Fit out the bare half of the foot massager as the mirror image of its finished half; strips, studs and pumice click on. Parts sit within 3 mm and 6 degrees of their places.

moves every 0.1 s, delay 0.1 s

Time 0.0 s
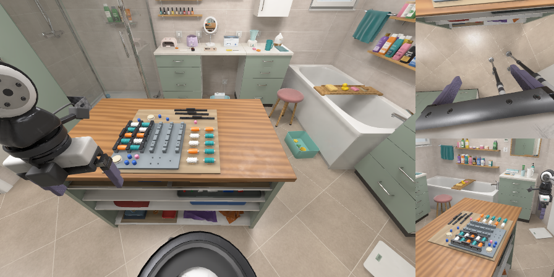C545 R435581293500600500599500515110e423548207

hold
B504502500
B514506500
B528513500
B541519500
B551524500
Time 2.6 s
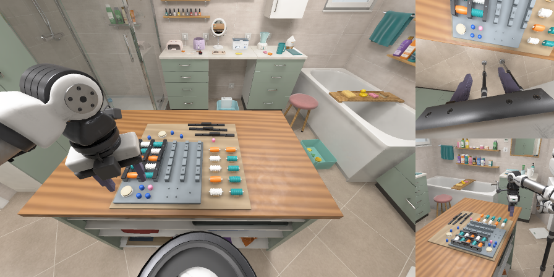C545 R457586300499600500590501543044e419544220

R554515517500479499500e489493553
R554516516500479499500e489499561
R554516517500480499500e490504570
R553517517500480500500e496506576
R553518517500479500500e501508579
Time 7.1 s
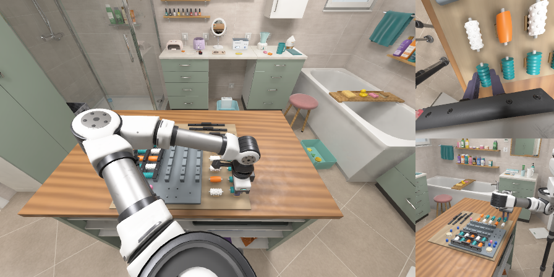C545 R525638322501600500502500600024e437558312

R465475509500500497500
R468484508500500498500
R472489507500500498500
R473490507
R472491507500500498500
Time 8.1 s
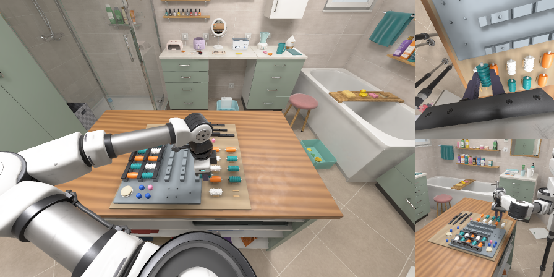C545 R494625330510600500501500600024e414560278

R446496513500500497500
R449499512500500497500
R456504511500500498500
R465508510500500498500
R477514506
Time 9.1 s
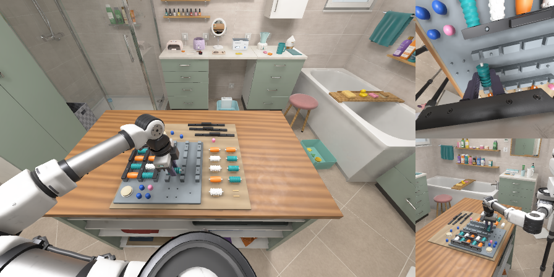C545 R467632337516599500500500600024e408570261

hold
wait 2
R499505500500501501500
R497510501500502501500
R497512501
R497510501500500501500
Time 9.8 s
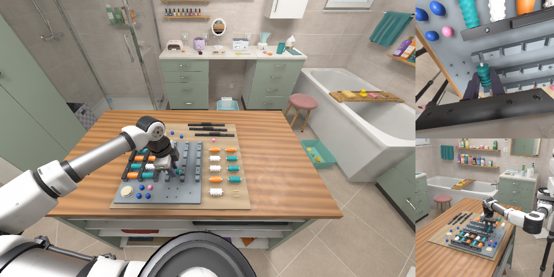C545 R466634337515599500502500600024e408570261

R498510500500500505500
R500510500500500510500
R500510500500500512500
R500508500500500510500
R499505500500500506500
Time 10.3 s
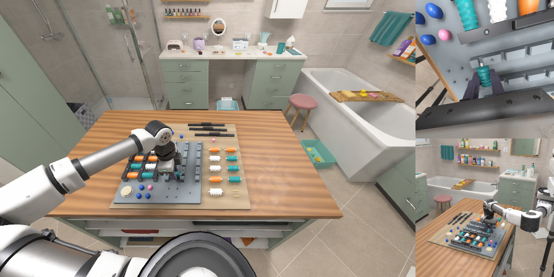C545 R466639337503600500502500600024e409567267

hold
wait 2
R500500500500500500510
R500500500500500500507
hold
hold
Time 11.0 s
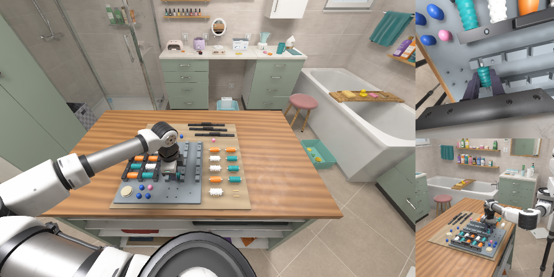C545 R466640337499600500502500600024e410567268

hold
hold
hold
hold
hold
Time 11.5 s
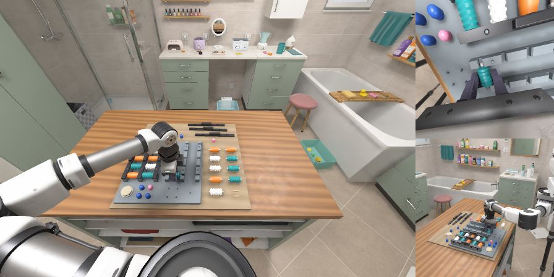C545 R466640337499600500502500600031e410567268

hold
hold
R500501499
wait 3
R501492500
R502483500500500500505
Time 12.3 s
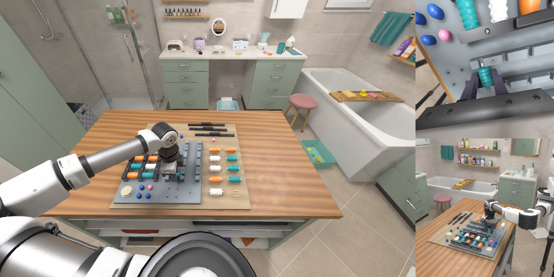C545 R466640337499600500502500600031e410567268

R507477500
R515478499
R531482499
R546486498
R555492498
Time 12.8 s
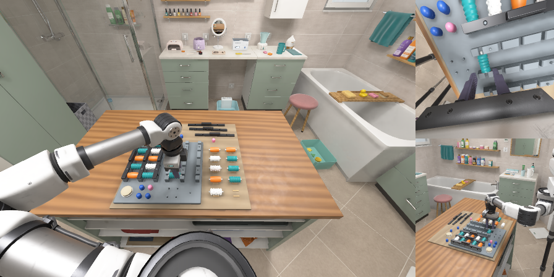C545 R475630336499600500502500600036e413561275

R556496497500499499500
R552501497
R547503498
R540506498
R533509499
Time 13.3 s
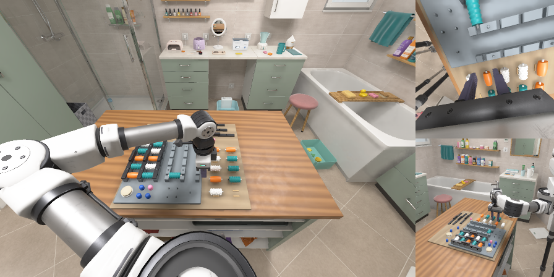C545 R501630335500600500501500600036e422558295

R521513499
R511515500
R504513500
R501509500
hold
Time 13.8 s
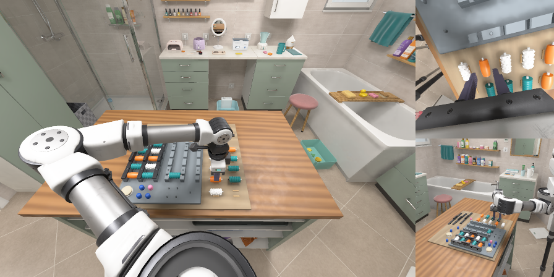C545 R509636335500600500501500600036e426561301

R500501500
hold
hold
R499510500e498510501
R499519501e499513503
R500521500
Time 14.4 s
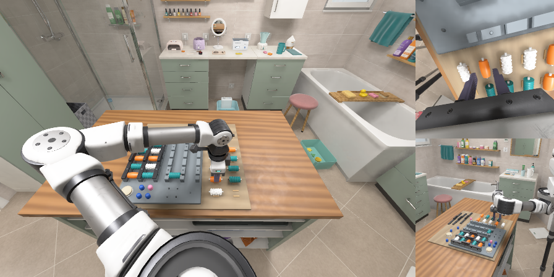C545 R508639335500600500501500600036e426564301

R500516501
R500509500
hold
hold
R500500500500500500464
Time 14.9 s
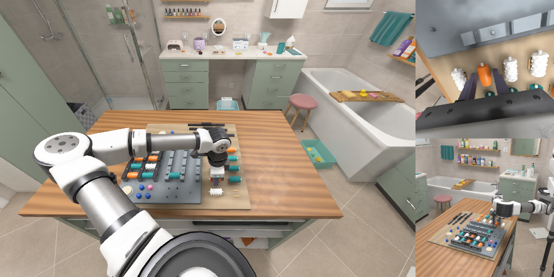C545 R508644335500600500501500600036e426566302

hold
hold
hold
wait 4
R500490500
R497480500500500498500
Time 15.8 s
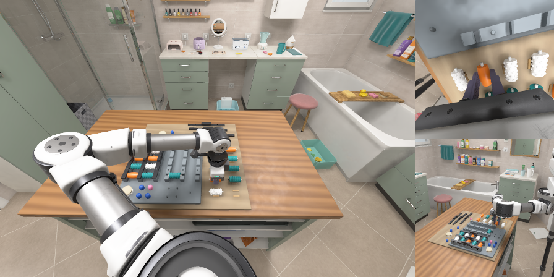C545 R508644335500600500501500600024e426565302

R485469501500500496500
R472464501500500494500
R461468502500500493500
R457478502500500493500
R459489503500500494500
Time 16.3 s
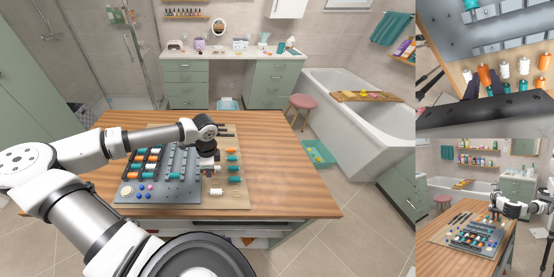C545 R497629336509600500501500600024e415563283

R464496503500500495500
R474505501500500496500
R484511501
R493512501
R498509501
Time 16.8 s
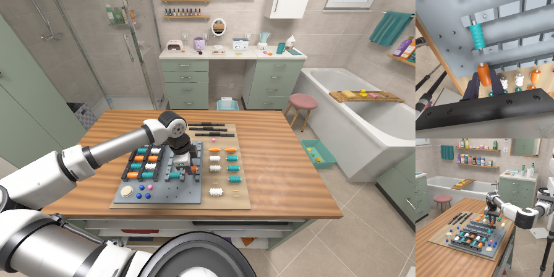C545 R483630336516599500501500600024e410568271

R500505500
hold
hold
hold
R499505500499500500500
R497510500
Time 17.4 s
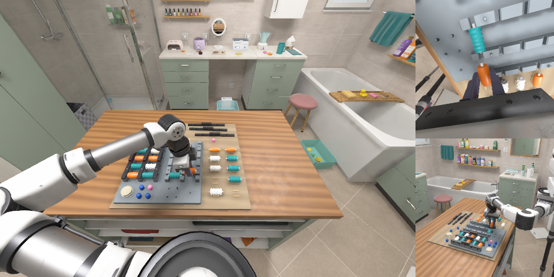C545 R483632336515599500501500600024e410569272

R496512500
R497510500
R498510500500500505500
R500511501500500510500
R500510501500500512500
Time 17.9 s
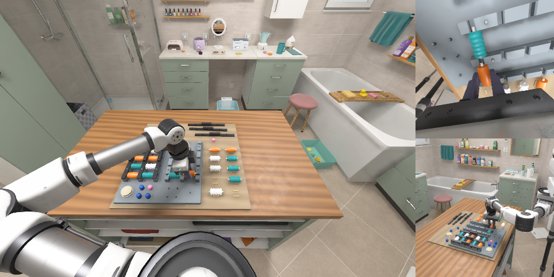C545 R482637336512599499501500600024e411569275

R500509500500500510500
R500505499500500506500
hold
hold
R500500500500500500500
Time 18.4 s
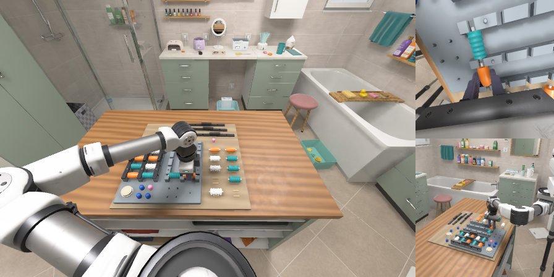C545 R482640337500600500501500600024e413566279

hold
hold
hold
R500500500500500500510
R500500500500500500507
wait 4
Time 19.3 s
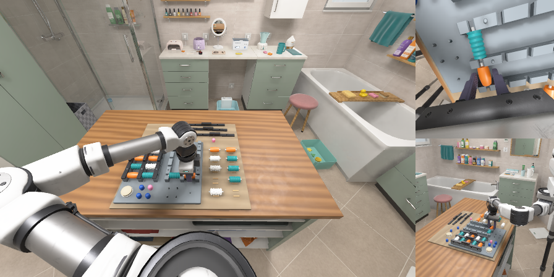C545 R482640337500600500501500600031e413566279

hold
hold
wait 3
R499500501
hold
hold
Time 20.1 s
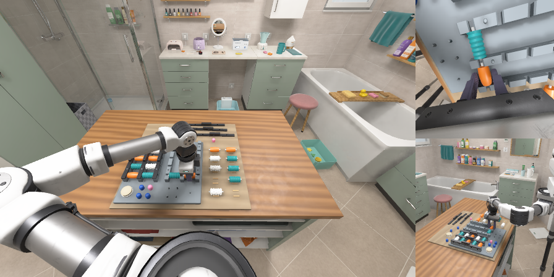C545 R481640337500600500501500600031e413566279

hold
R501493499
R502484498499500500505
R506476496
R513474492500500500500
R528479484
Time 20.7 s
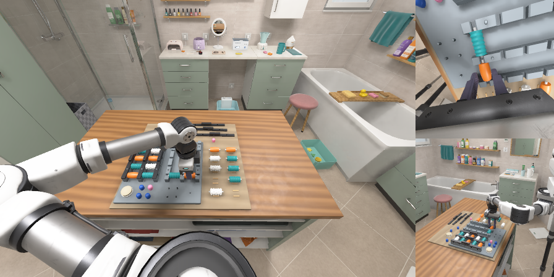C545 R483633336500600499501501600031e414561279

R539487477500499500500
R543497475
R540503477
R535507480500500500500
R529510483
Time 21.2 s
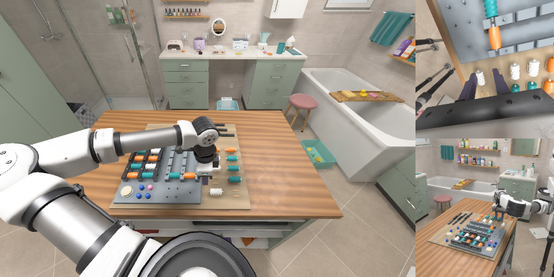C545 R501629325500600500500500600036e420557290

R519513489
R510515494
R503513498
R501509499
R500504500
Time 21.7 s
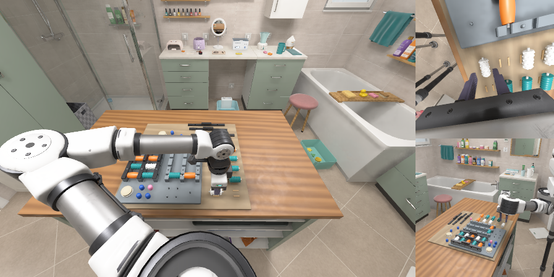C545 R508635321500600500500500600036e423559296

hold
hold
R500511501
R500521501500501500500
R500523501500502500500
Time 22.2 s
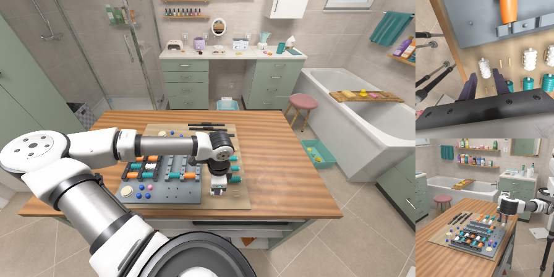C545 R508637321500600500500500600036e423560296

R500517500
hold
R500503500
hold
R500500500500500500464
hold
